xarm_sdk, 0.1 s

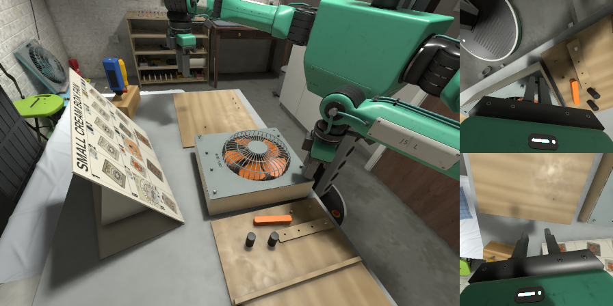R 559 -339 1014, 0 0 -100, 3 100 0, 35. L 442 171 894, 0 0 -100, 85 53 0, 8. Base. Camera 882 344 1302, -48 -57 -66, -81 59 8
right.set_servo_cartesian([558.7, -338.8, 1014.4, 180.0, 0.0, 178.6])
right.set_gripper_position(268)
left.set_servo_cartesian([442.3, 170.5, 893.8, -179.9, -0.1, 121.7])
left.set_gripper_position(59)
base.move(0.0, 0.0, 0.0)

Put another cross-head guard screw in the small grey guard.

right.set_servo_cartesian([558.8, -338.9, 1014.3, 180.0, -0.1, 178.6])
left.set_servo_cartesian([442.6, 170.9, 889.4, -179.9, -0.1, 121.7])
left.set_gripper_position(0)
base.move(0.1, 0.0, 0.0)
